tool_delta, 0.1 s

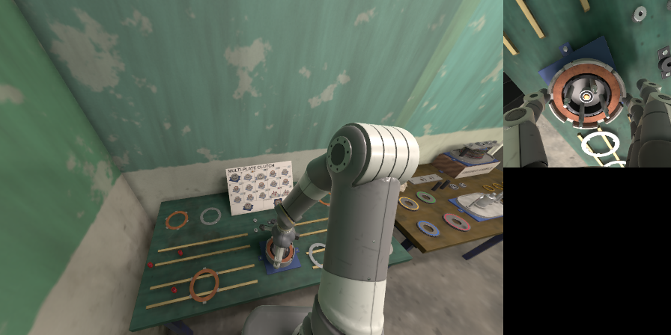R 133 801 395, 0 100 2, 31 -2 95, 130, tips 0 -78 176, 30 95 176, 0 75 180, -30 96 176. Base. Camera 864, 0 63 78, 100 0 0

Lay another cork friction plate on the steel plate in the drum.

R500500511500500500485t500520503i500500500m500469502r500500500 B500500500
